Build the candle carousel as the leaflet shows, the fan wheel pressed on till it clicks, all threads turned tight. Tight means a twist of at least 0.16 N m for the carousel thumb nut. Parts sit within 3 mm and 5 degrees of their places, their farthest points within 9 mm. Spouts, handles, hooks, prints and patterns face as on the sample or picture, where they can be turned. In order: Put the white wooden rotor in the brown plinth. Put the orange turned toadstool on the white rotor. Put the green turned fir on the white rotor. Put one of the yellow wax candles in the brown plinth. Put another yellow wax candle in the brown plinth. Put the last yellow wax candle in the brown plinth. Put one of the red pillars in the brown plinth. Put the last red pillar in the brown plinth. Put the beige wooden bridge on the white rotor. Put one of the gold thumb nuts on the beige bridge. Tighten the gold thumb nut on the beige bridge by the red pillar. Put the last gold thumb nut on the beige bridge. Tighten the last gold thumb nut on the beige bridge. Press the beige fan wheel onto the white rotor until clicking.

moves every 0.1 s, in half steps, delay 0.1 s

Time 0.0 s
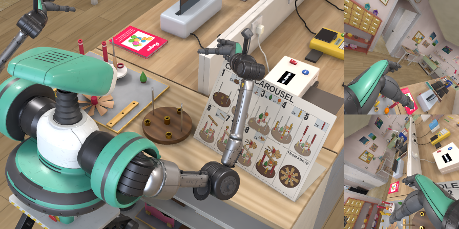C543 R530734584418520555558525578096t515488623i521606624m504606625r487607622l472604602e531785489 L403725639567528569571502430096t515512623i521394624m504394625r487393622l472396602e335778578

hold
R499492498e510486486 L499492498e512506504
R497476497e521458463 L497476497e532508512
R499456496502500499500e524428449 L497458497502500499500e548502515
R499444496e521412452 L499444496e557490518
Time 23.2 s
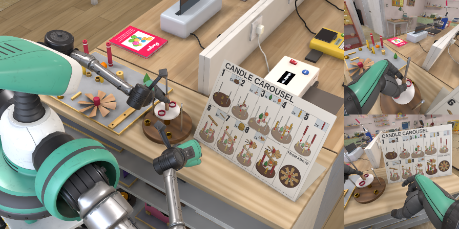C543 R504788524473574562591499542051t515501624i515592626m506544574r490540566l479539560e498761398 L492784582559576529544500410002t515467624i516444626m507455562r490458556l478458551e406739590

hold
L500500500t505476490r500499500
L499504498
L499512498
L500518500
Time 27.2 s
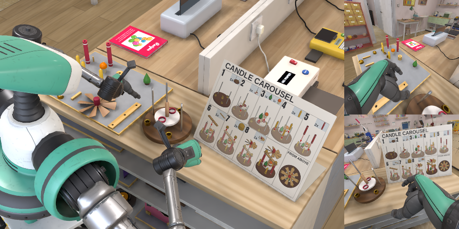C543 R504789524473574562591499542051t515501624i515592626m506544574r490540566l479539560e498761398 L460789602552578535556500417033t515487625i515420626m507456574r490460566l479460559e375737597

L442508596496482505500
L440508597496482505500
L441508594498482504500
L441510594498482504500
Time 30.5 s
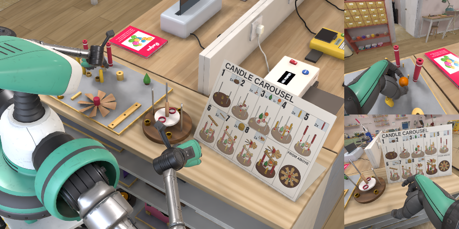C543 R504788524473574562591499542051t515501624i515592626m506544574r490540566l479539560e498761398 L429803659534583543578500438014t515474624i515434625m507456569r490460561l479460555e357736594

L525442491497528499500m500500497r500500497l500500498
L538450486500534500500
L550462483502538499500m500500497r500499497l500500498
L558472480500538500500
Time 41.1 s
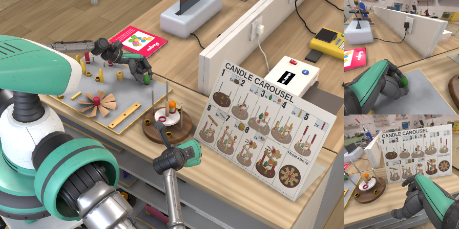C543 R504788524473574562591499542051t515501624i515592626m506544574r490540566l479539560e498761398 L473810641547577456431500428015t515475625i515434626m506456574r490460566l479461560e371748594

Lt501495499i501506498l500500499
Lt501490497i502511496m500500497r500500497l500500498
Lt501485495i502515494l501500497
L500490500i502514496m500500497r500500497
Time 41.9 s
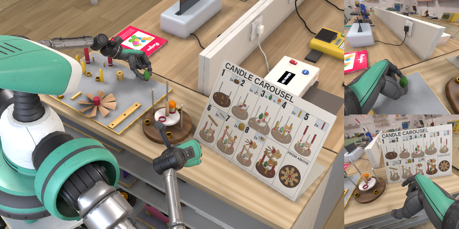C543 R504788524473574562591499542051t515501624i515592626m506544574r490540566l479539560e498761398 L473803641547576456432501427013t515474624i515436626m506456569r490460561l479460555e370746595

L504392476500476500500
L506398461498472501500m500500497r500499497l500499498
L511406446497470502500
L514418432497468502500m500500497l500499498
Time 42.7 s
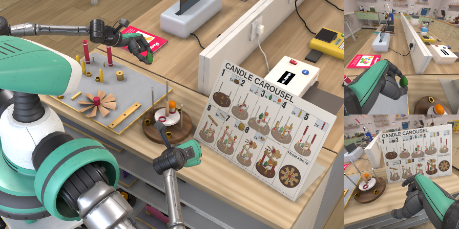C543 R504788524473574562591499542051t515501624i515592626m506544574r490540566l479539560e498761398 L477769619560577478467499406013t515474624i515436626m506455563r490459557l478459551e356727594

L529498388498460501500r499499499
L527518389498462501500e584496513
L526538391497464502500e597502512
L526550394497466502500e610512506
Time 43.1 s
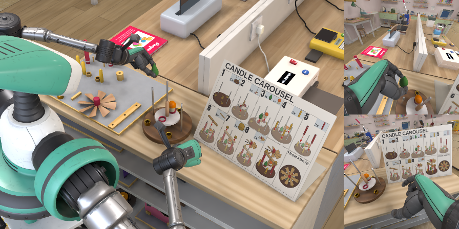C543 R504788524473574562591499542051t515501624i515592626m506544574r490540566l479539560e498761398 L484771595564577495496498400013t515474624i515436626m506455563r490458556l478458551e371726597

L524562400498468501500e623522496
L522568411498472501500
L514580437498478501500
L508578464498486501500
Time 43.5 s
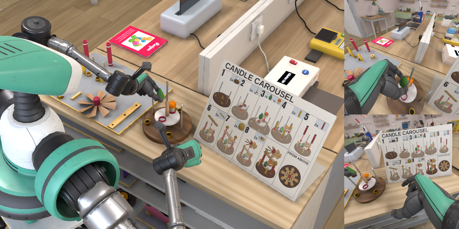C543 R504789524473574562591499542051t515501624i515592626m506544574r490540566l479539560e498761398 L488784578563577507515496401013t515474624i515436626m506455563r490458556l478458551e392732596

L501570487e522544491
L499550498e503542493
L498526501
hold
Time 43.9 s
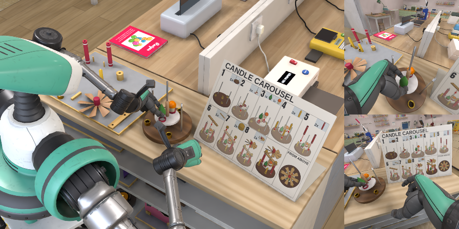C543 R504788524473574562591499542051t515501624i515592626m506544574r490540566l479539560e498761398 L488795577563577508518496402013t515474624i515436626m506455563r490458556l478458551e395740594

hold
hold
hold
L502502499502500499500
L503506498e502516496
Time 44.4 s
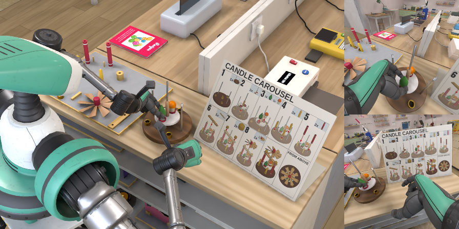C543 R504788524473574562591499542051t515501624i515592626m506544574r490540566l479539560e498761398 L488795577563577508518496402013t515474624i515436626m506455563r490458556l478458551e395740594

L503512498e500524496
L502514499e497526495
L500516500e495522496
L498514501e495520496
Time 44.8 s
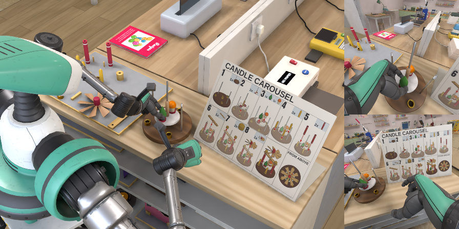C543 R504788524473574562591499542051t515501624i515592626m506544574r490540566l479539560e498761398 L489797576563577509518497402013t515474624i515436626m506455563r490458556l478458551e395744593

hold
hold
hold
Lt503485496i502515495r500499500
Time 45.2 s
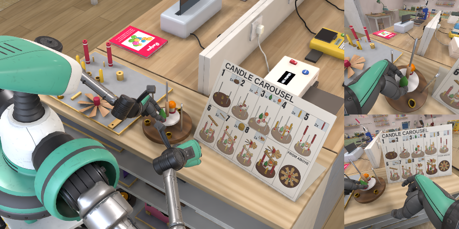C543 R504788524473574562591499542051t515501624i515592626m506544574r490540566l479539560e498761398 L489799576563577509518497402013t515474624i515436626m506455563r490458556l478458551e394746593

hold
Lt501493499i501508498
Lt499500500i501500500r500501500
Lt499501500i500499500
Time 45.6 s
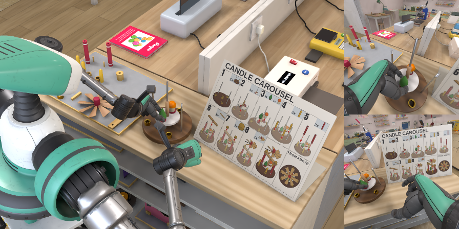C543 R504788524473574562591499542051t515501624i515592626m506544574r490540566l479539560e498761398 L489799576563577509518497402013t516474624i515436625m506455563r490457556l478458551e394746593

Lt499501500i500498500
Lt500502500i500498500
Lt500502500i500497500
Lt500505500i500493500m500501504r500500503l501502502
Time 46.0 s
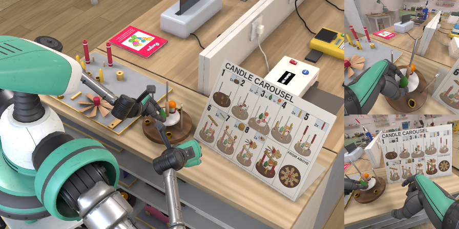C543 R504788524473574562591499542051t515501624i515592626m506544574r490540566l479539560e498761398 L489799576563577509518497402017t515477624i515433626m506455563r490458556l478458551e394746593

Lt500503500m500501506r500501504l501502503
Lt500501500r500501507l500502506
Lm500500506l500501505
L489496497m500500505r500501504
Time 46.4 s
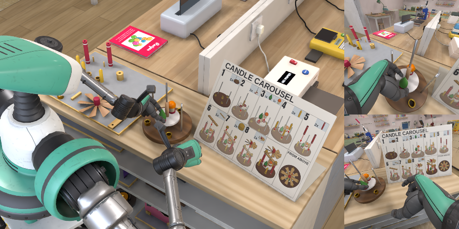C543 R504788524473574562591499542051t515501624i515592626m506544574r490540566l479539560e498761398 L489799576563577509518497402023t515479624i515427626m506456569r490459562l478461556e394746593

L468488494m500500505r500500502l501500502
L448482504500504500500r500500502l501500502
L438482525500510500500r500500502
L432488554502516499500e387468516
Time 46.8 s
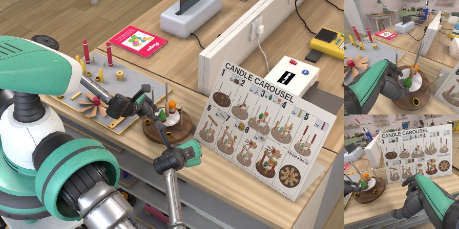C543 R505788524473574562591499542051t515501624i515592626m506544574r490540566l479539560e498761398 L482797577563577508516497401023t515479624i515427626m506456574r490460565l479461559e385744595

L429492578502522499500e365458507
L427492591500526500500
L426492593500530500500
L429492594502532499500
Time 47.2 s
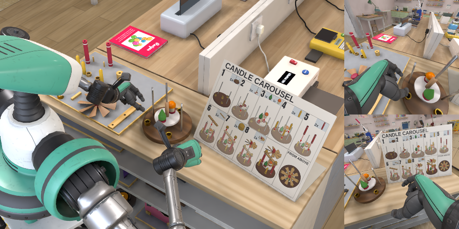C543 R504788524473574562591499542051t515501624i515592626m506544574r490540566l479539560e498761398 L468795592564577498500498400023t515479624i515427626m506456574r490460566l479461560e356737594

L429492594502534499500
L429492594500534500500
L429494594500536500500
L436494585501534497500
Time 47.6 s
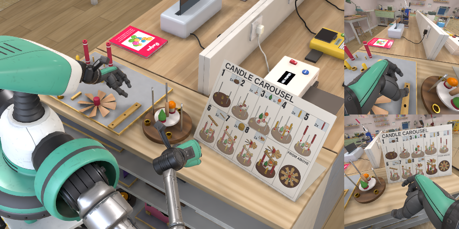C543 R504788524473574562591499542051t515501624i515592626m506544574r490540566l479539560e498761398 L453794610561577484477498403023t515479624i515427626m506456574r490460566l479461560e335731585

L446492572502528496500
L456494558502522499500
L460494553502518499500
L460496553500518500500
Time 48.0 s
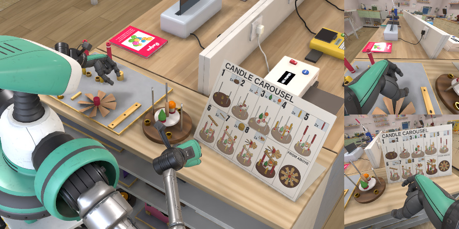C543 R504788524473574562591499542051t515501624i515592626m506544574r490540566l479539560e498761398 L442793624558577474460499408023t515479624i515427626m506456574r490460566l479461560e330729581

L459494554500518500500
L460496553500520500500
L454498562502520499500
L445500575502522499500
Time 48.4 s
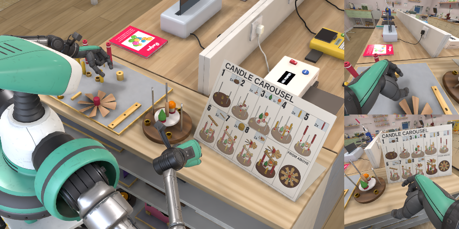C543 R504788524473574562591499542051t515501624i515592626m506544574r490540566l479539560e498761398 L434792635555577467449499414023t515479624i515427626m506456574r490460566l479461560e331730582

L450504567501520497500
L471510544501514497500
L488518519
L498518504
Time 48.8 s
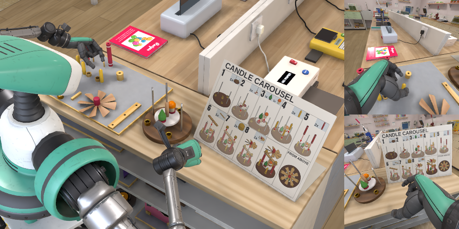C543 R504788524473574562591499542051t515501624i515592626m506544574r490540566l479539560e498761398 L425794646552576461440500420023t515479624i515427626m506456574r490460566l479461560e335731585

L502512496500502500500
hold
L500500500
hold
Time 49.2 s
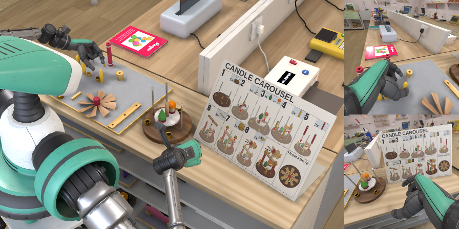C543 R504788524473574562591499542051t515501624i515592626m506544574r490540566l479539560e498761398 L425796646551576461439500421023t515479624i515427626m506456574r490460566l479461560e336731585

hold
L503512498t500497500i499504500
L508526495501498502500t500495500i499506500
L510534494i500506500
L510530494t500496500i500507500
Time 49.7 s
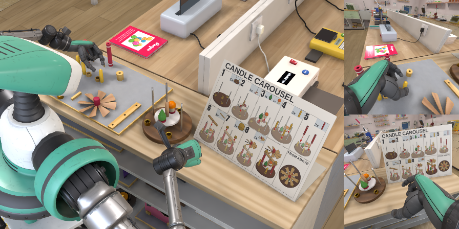C543 R504788524473574562591499542051t515501624i515592626m506544574r490540566l479539560e498761398 L426799646551577461439500420017t515476624i515431626m506456574r490460566l479461560e337732586

L507524496t500496500i500507500
L502516496t500496500i500507500
L502508499t500496500i501507500
Lt500496500i501507500
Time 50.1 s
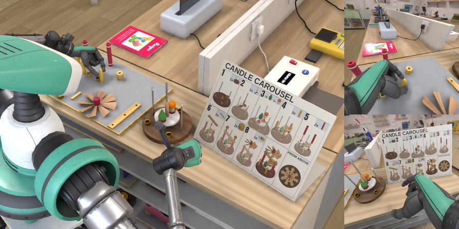C543 R504788524473574562591499542051t515501624i515592626m506544574r490540566l479539560e498761398 L428803645551577461439500420010t515472624i515438626m507456574r490460566l479461560e338733587

Lt500496500i501507500
Lt500495500i501507499
Lt500496499
Lt501490497i502510496m500500498r500500498l500500498
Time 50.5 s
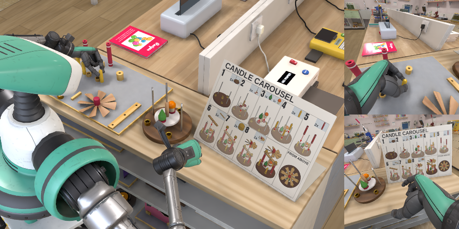C543 R504788524473574562591499542051t515501624i515592626m506544574r490540566l479539560e498761398 L428804645551577462439500420004t515469625i516444627m506456574r490460566l479461560e338733587

Lt502484494i503515493m500500497r500500497
L499492498t502483494i503516493l501500497
L501478497500502500500t501483494i502517493m500500497r500500497l501499497
L510464494500504500500m500500497r500500497
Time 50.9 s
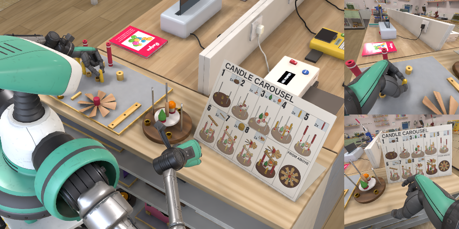C543 R504788524473574562591499542051t515501624i515592626m506544574r490540566l479539560e498761398 L428803645551577461439500420002t515468624i517445626m506456571r490460563l479461557e338733586

L525460487500508500500m500500497l500500498
L548464472500514500500t502484495m500500497r500500497l500500498
L574472456500520500500
L594482446500526500500m500500497r500499497l500499498e545502526
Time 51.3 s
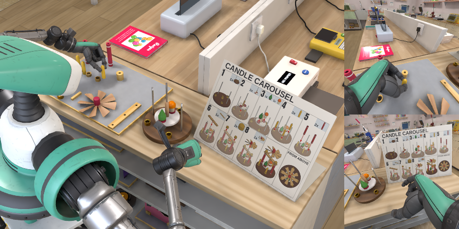C543 R504788524473574562591499542051t515501624i515592626m506544574r490540566l479539560e498761398 L434796641548577458434500425002t515468624i516444626m507456568r490460560l479460554e340732587

L600488442498528501500e560500531
L600490442498530501500m500500497r500499498l500499498
L599494440498532501500
L601496439500534500500
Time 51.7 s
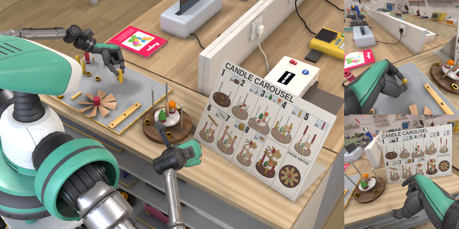C543 R504788524473574562591499542051t515501624i515592626m506544574r490540566l479539560e498761398 L454793629538577449420499440002t515468624i516445626m507456565r490459557l478459552e352733593

L602496441500534500500m500499498r500499499l500499499
L600496442500534500500e593506517
L602494441500534500500e602504512
L602492441500532500500r499499499e607512506
